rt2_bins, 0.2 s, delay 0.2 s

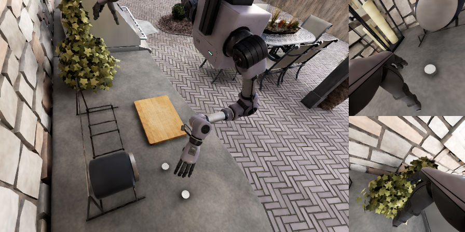R 479 -389 1380, 7 2 -100, 87 -49 5, 96, tips 15 -12 123, 26 105 124, 5 106 125, -16 106 122, -40 102 103. L 300 361 984, 12 0 -99, -68 -73 -9, 96, tips 15 12 123, 26 -105 124, 5 -106 125, -16 -106 122, -40 -102 103. Base. Camera 585 638 1766, -36 -55 -75, -91 40 15

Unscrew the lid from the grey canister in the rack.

0 128 128 128 128 128 128 0 128 128 128 128 128 128 128 128 128 128 128 128 128 128 128 128 128 128 128 128 128 0 128 128 128 128 128 128 128 128 128 128 128 128 128 128 128 130 129 132
